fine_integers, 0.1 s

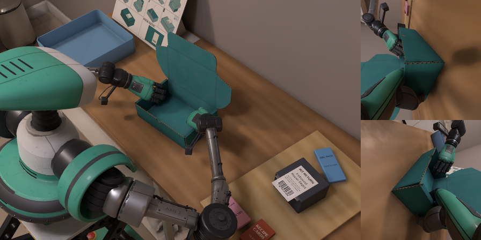R 533 -137 24, 46 -3 -89, 3 100 -2, 15, tips 15 39 123, 21 69 124, 4 68 124, -12 67 121, -27 69 110. L 539 114 26, 69 2 -73, -4 100 -1, 4, tips 11 -43 122, 21 -62 124, 4 -63 125, -13 -63 121, -27 -63 109. Base. Camera -132 -768 1157, 43 49 -76, 70 -72 -6
53259,-13749,2436,334,26661,-372,1482,1472,3853,12258,2096,6856,12438,434,6816,12405,-1224,6699,12124,-2733,6911,10957,53930,11432,2593,-576,23857,39,407,1142,-4322,12242,2085,-6206,12390,435,-6251,12487,-1258,-6314,12144,-2749,-6314,10926,0,0,0

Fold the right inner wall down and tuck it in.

53190,-13517,2400,203,26636,102,0,1857,6235,11172,2065,5798,12148,471,6223,12214,-1174,6348,12014,-2736,6846,10955,54022,11602,1990,-586,23656,109,0,1637,-6644,11131,2039,-5373,12090,454,-5385,12119,-1206,-5926,12057,-2720,-6153,10896,6,-11,-5
